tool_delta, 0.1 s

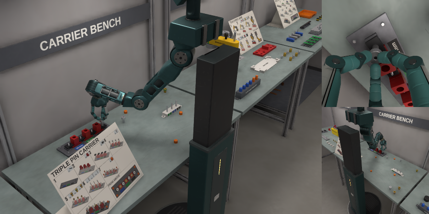R -352 1088 1683, -1 100 0, -18 -1 -98, 13, tips 0 -15 153, 11 6 151, -14 8 152. Base. Camera 1174, -1 52 85, 100 1 0

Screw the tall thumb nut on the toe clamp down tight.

R499501502501500529505t500500500i508504505m501500500 B500500500
